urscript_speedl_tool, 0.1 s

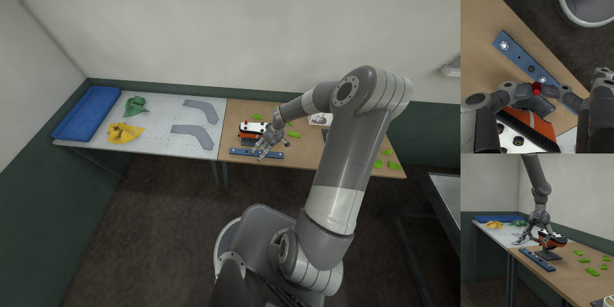R 238 805 509, 0 100 1, -82 1 -57, 11, tips 0 -19 158, 30 103 173, 0 15 160, -30 104 172. Camera 934, 0 87 50, 100 0 0

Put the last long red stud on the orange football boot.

speedl(in_tool([-0.160, 0.095, -0.189, 0.00, 0.00, -0.12]), a=5)
rq_move(255)
set_thumb([0.000, 0.000, 0.000])
set_index([0.000, 0.000, 0.000])
set_middle([0.000, 0.000, 0.000])
set_ring([0.000, -0.010, 0.002])
